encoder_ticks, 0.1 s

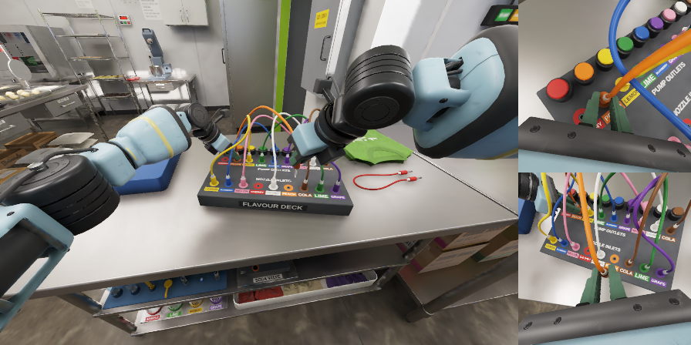R joints 142 37 -93 111 83 -72 53, 553 -91 1063, 53 24 -82, 42 -91 1, 14. L joints 119 11 -83 36 104 -63 -35, 766 89 942, 34 -48 -81, -82 -57 0, 18. Torso joints 366. Base. Head 0 37. Camera 216 0 1281, 80 0 -60, 0 -100 0
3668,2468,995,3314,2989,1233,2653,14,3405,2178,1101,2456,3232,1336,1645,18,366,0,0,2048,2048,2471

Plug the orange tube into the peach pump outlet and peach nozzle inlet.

3667,2469,995,3315,2988,1234,2654,0,3406,2178,1101,2455,3232,1334,1645,32,366,0,0,2048,2046,2471
